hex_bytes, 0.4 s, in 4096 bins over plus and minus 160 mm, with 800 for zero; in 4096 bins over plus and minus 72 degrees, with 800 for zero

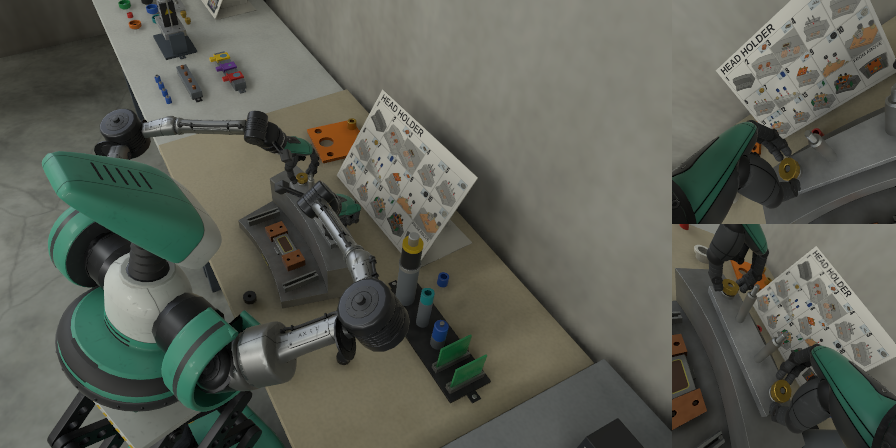R -5 1007 903, 1 100 -2, 50 1 87, 32, tips 15 24 124, 24 71 125, 6 71 125, -10 40 62, -22 39 56. L -96 1005 1092, 1 100 -1, -82 1 -57, 33, tips 17 -22 125, 23 -70 125, 6 -71 125, -10 -40 62, -21 -39 56. Base. Camera 1168, 0 74 67, 100 1 0

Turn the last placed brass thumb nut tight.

7F58067F87EE7FD530E0F80F8777E87F57C57F68037C97EC8007FF7E280B7FF7F07FA7F77F780C802522E1B8037AF7DF7F18347E58008207E68027F47E17FD7F27F1800800800
